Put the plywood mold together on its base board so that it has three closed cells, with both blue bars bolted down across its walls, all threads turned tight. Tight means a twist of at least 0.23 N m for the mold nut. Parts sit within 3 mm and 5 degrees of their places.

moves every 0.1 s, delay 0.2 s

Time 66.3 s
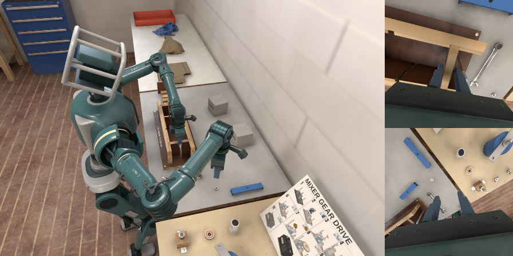C543 R525695398501600500480500402042e477656342 L483735480500600501523501403028e454652543

L498476511
L496483521
L493487534
L491490548
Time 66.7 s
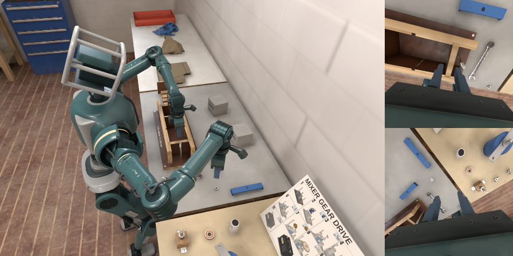C543 R525695398501600500480500402042e477656342 L482723485500600501524501403028e449646549

L489493558
L488497561e457499541
L488499562501500500500e456504537
L488500561e455508533
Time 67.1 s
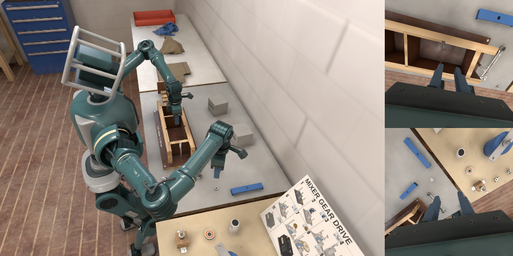C543 R525695398501600500480500402042e477656342 L477720509500600500524500403028e434646566

L488502561e454509529
L488502561
L488501562
L488501562
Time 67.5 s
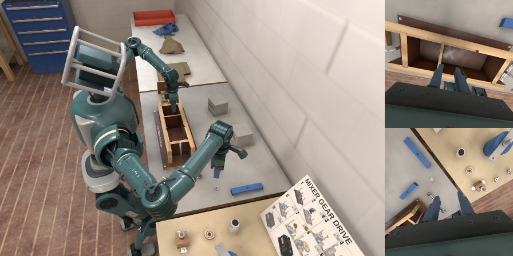C543 R525695398501600500480500402042e477656342 L471721535500600500523500403028e413650579

L488502561
L488502561
L489502561e470509505
L489502562e474507503
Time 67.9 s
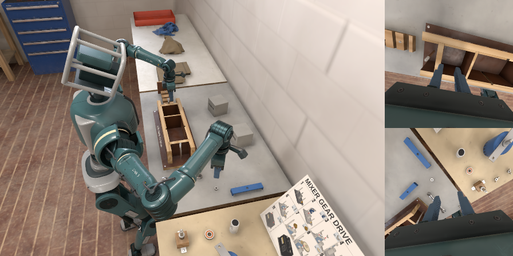C543 R525695398501600500480500402042e477656342 L465721561500600500523500403028e395657585

L488501562
L488502561
L489502561
L489502561
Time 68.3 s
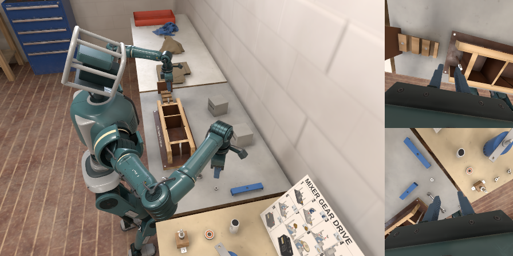C543 R525695398501600500480500402042e477656342 L460722588500600500523500403028e385661586

L488503561
L488506562e506500500
L489509560
L491511556
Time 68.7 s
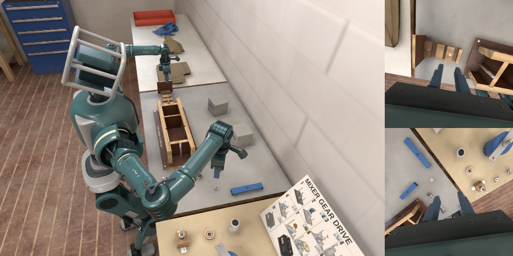C543 R525695398501600500480500402042e477656342 L454724614500600500523500403028e385662586

L493515545
L496517531
L499517517
L501516506
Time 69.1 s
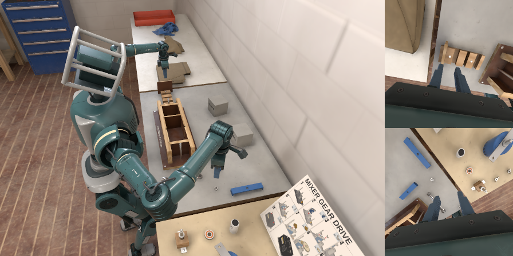C543 R525695398501600500480500402042e477656342 L449730634500600500523500403028e392665587

L502513501
L502507500500500500500
L501502500
hold
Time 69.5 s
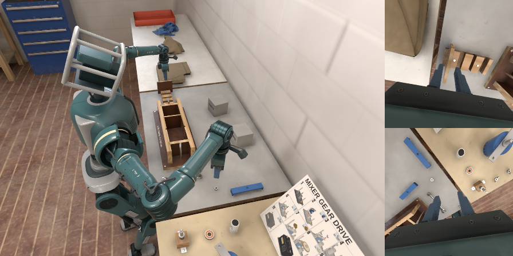C543 R525695398501600500480500402042e477656342 L450735635500600500523500403028e394667587

hold
hold
L496505500
L493511499
L494520499
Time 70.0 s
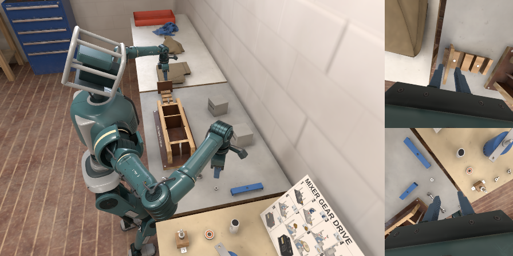C543 R525695398501600500480500402042e477656342 L449736635500600500523500403028e394667587

L497525499
L499523500
L500516500
L500508499
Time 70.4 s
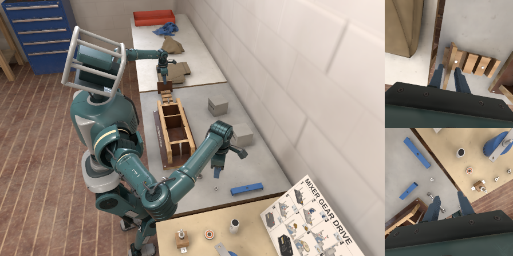C543 R525695398501600500480500402042e477656342 L447745635500600500523501403028e394670587

hold
L500500500
L500500500500500500473
hold
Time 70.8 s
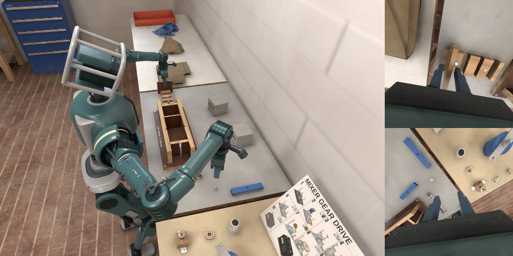C543 R525695398501600500480500402042e477656342 L447747635500600501523501403028e394671587

hold
hold
hold
hold
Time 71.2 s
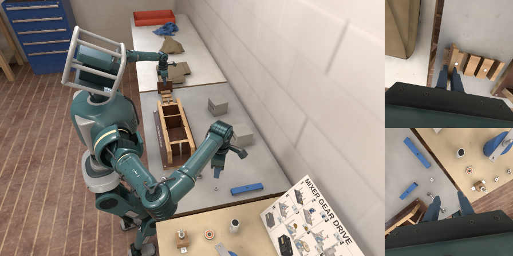C543 R525695398501600500480500402042e477656342 L447747635500600501523501403009e394671587

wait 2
L500492500
L500483500
L501472500
L500466499e495486500
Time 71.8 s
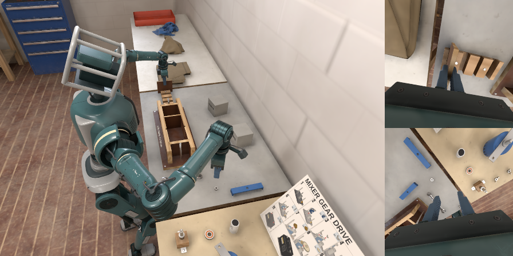C543 R525695398501600500480500402042e477656342 L447744635500600500523500403008e393670587

L500467495
L501473491
L503476487
L504476481
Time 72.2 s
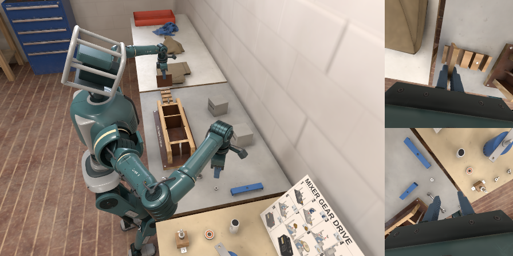C543 R525695398501600500480500402042e477656342 L448731633500600500523501403008e390665587

L506474469
L508473457
L510476448500500501500
L511480443
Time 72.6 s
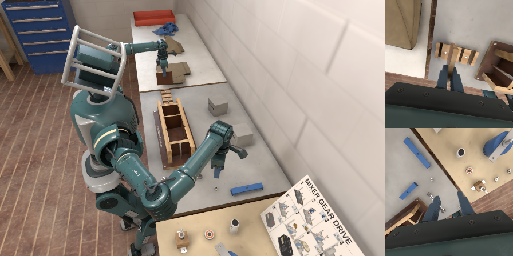C543 R525695398501600499480500402042e477656342 L451720620500600501523501403008e384662586

L511485441e498494499
L511488440e502492499
L512490439e507491499
L513492439e512491499
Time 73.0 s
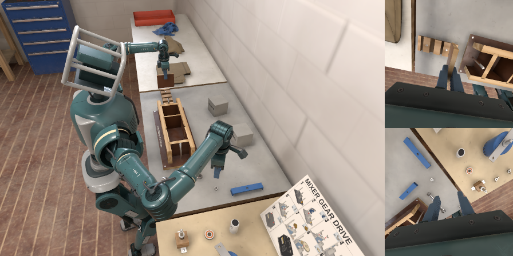C543 R525695398501600499480500402042e477656342 L456713595499600501523501403008e382660586

L513492438e517488498
L512492439e521485497
L512492439e525485496
L512492439e531483493
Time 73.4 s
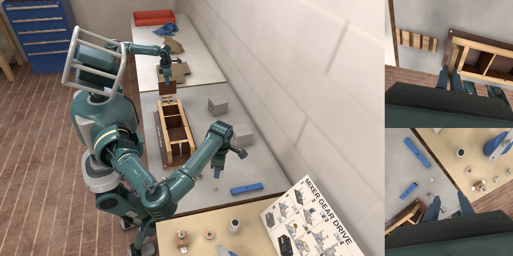C543 R525695398501600499480500402042e477656342 L461709569499600501524501403008e389655585

L512493439e534481490
L513493438e537479487
L512495438e540480484
L512497439e542482480
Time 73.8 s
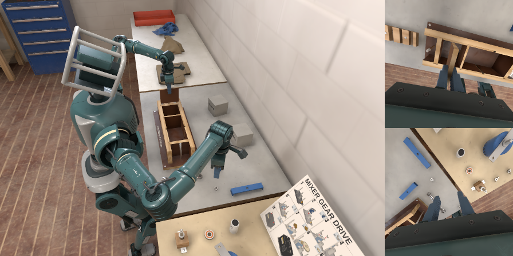C543 R525695398501600499480500402042e477656342 L467706543499600501524501403008e403646581

L512501440e543484476
L511506443
L509511455
L507514468
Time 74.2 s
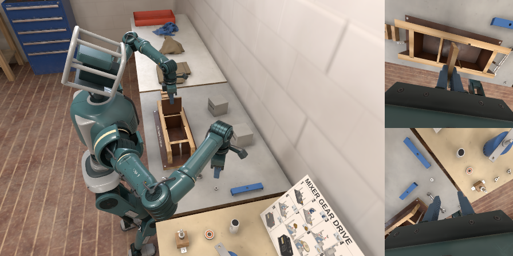C543 R525695398501600499480500402042e477656342 L472706518499600501524502403008e422639571

L505517480
L503518488
L501518494
L500515498
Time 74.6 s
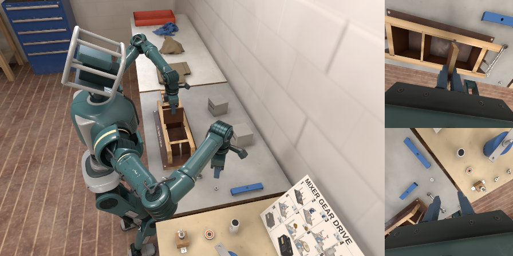C543 R525695398501600499480500402042e477656342 L474713508499600501524501403008e431641566

L500509500
L500503500
hold
L500500500
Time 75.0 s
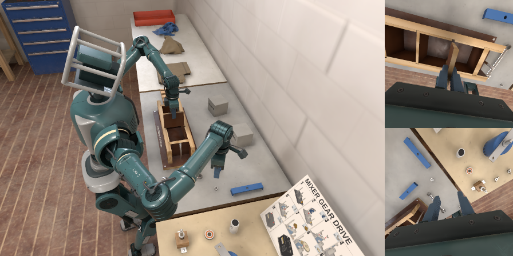C543 R525695398501600500480500402042e477656342 L474717508499600501524501403008e432643566

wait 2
L503501501
L506502501500501499500
L505503501
L502503500
L500503500
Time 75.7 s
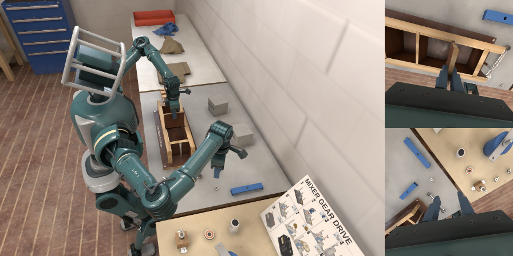C543 R525695398501600500480500402042e477656342 L476718508500600501523501403008e433643565

L500504500
L500505500
L500505500
L500503500
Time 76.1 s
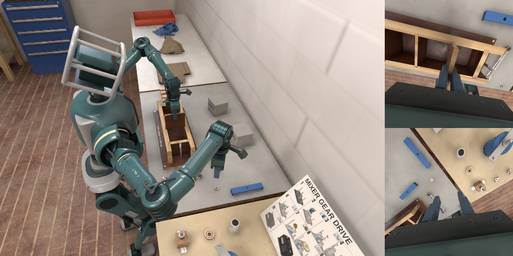C543 R525695398501600500480500402042e477656342 L476720508500600501523501403008e433644565

hold
hold
L500500500
L500501500
L500507500
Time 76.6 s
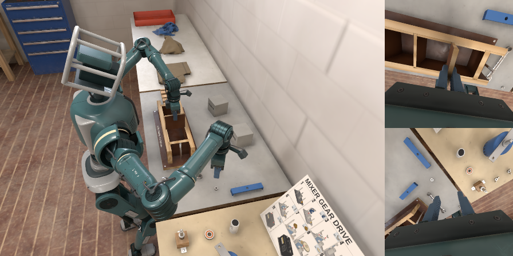C543 R525695398501600500480500402042e477656342 L476721508500600501523501403008e434644566

L500514500
L500523500
L500530500e508511498
L500533500e509514498
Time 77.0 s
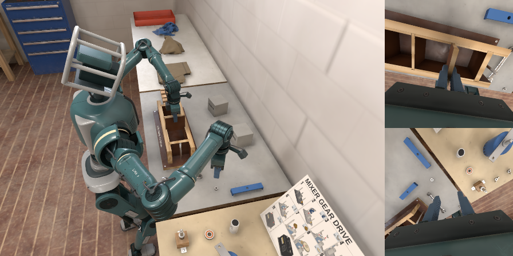C543 R525695398501600500480500402042e477656342 L476727508500600501523501403008e435647565

L500532499e509515498
L500527499e508513498
L500521499499500500500e506511498
L501514499
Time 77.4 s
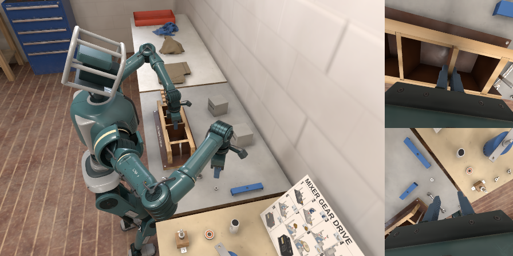C543 R525695398501600499480500402042e477656342 L476740508500600501523501403008e439653564

L500509499
L500504499
hold
hold
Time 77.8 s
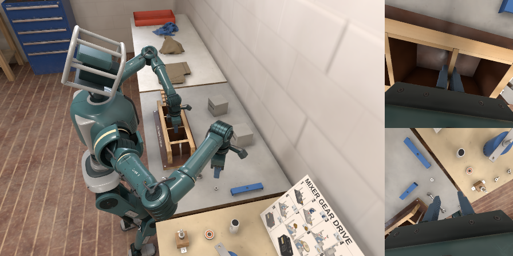C543 R525695398501600499480500402042e477656342 L476745508500600501523501403008e440656564

L500501499500500500510
hold
hold
hold
R500498500500500500510 L500498501
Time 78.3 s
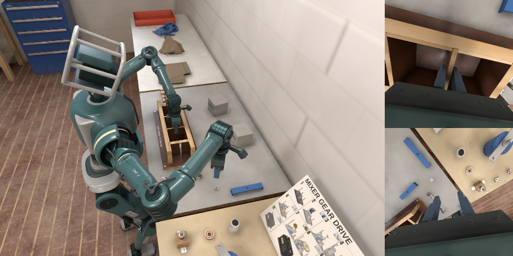C543 R525695398501600500480500402042e477656342 L476745508500600501523501403018e441656564

R501492500 L500492501
R502485501 L500483500
R504480503500499500500 L500472500
R507478505500498500500 L499464502500500500524
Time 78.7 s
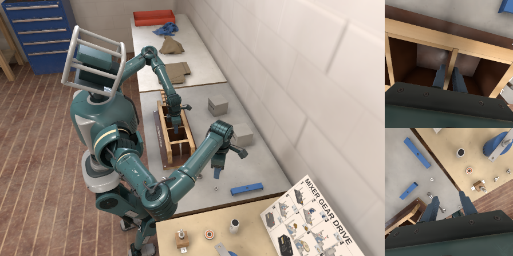C543 R526693398501600500480500402052e477655343 L476743508500600501523501403018e439654564

R511481507500497500500 L499466506500499500500
R513486508500496500500 L500473510500497500500
R518492511500495500500 L499475521500494501500
R524497514500493500500 L498472532500492501500e471488516
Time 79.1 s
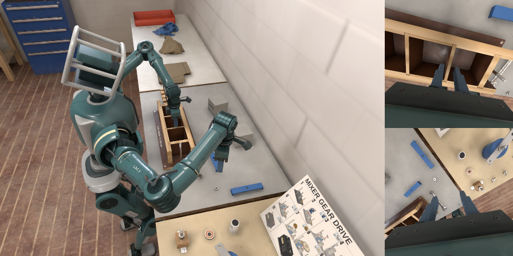C543 R529684401501600500484500401052e481649347 L476729510501600501524500403033e434648567

R532505519500491500500 L495471544500489500500e461489520
R537512523500489500500 L493473551500486500500
R537517523500489500500 L489476554500485500500
R534520521500491499500e519496529 L487478554501484500500
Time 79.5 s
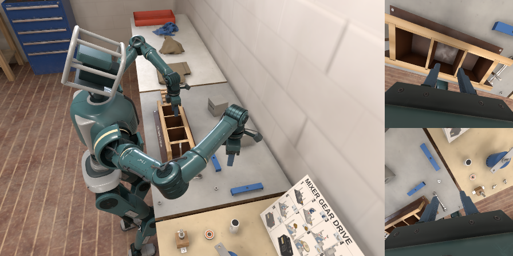C543 R541684408501600500495500400052e489644358 L474717525500600500538500407042e418644575

R528521517500493499500 L486483548501486501500
R524522513501493499500 L485486542501488501500
R522528512501494499500 L482486542501487500500
R521535513500494499500 L479485546500485500500e462510508
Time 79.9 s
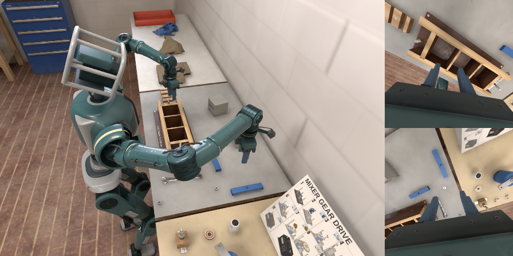C543 R554692416500600500508499400052e496644370 L468708546500600500557500418042e401647582

R520544513500494499500 L474484549500484500500e460511506
R520552512500495500500 L470484549501484501500e461514504
R516557509500496500500 L469484546501485501500e464518503
R512560507500497499500 L470486541501487501500e469517501
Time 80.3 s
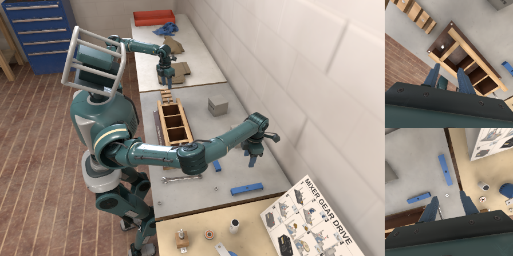C543 R563709422501600500518500402052e503651378 L458702566501600500573499432042e383652584

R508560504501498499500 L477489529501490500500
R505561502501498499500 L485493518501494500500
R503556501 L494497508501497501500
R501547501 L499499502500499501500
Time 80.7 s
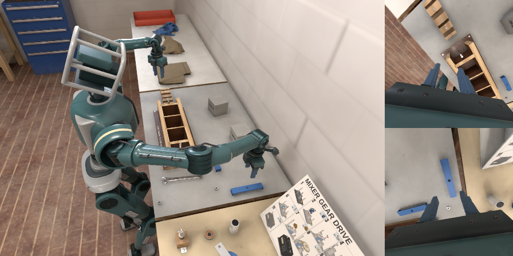C543 R568735424501600500522500402052e507664384 L446696581500600500584500446042e373658584

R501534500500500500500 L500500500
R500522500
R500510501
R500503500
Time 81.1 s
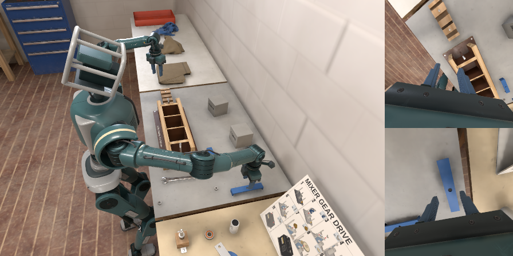C543 R569753425501600500523500403052e508672387 L446696582500600500585500447042e373658584

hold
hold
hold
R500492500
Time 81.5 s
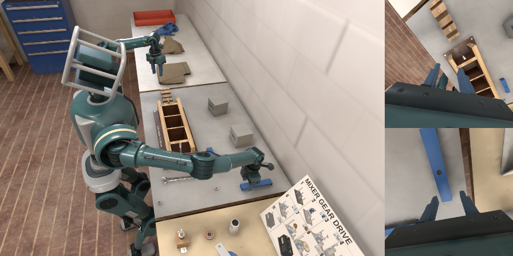C543 R569755425501600500523500403052e508672387 L446696582500600500585500447042e373658584

R499482500
R499465499
R498451498500501500500e495472489
R496442497500502500500e493468488
